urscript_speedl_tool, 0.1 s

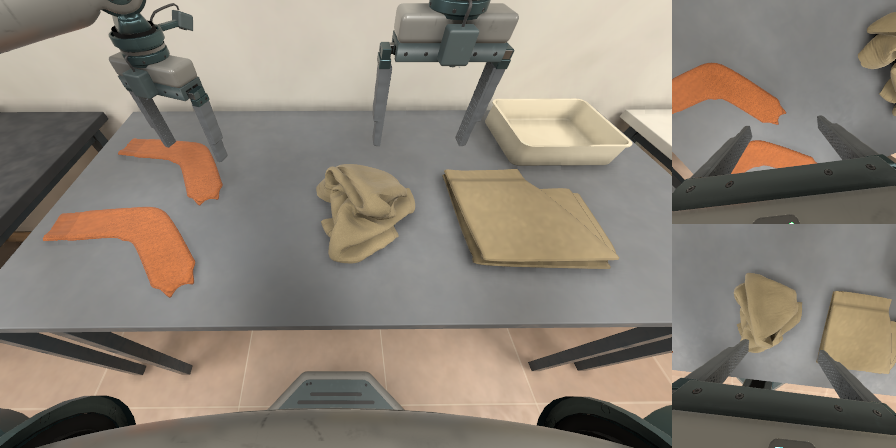R 137 256 374, 0 100 0, 100 0 0, 128. L -294 337 456, 0 100 -1, 93 0 -36, 122. Base. Head 0 53. Camera 1287, 0 80 60, 100 0 0

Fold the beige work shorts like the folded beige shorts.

speedl(in_tool([0.001, 0.003, 0.001, 0.00, 0.00, 0.00]), a=5) # right
rq_move(0) # right
speedl(in_tool([0.069, 0.120, 0.026, 0.03, 0.03, 0.63]), a=5) # left
rq_move(21) # left
set_base([0.000, 0.000, 0.00])
set_head([0.00, 0.00])
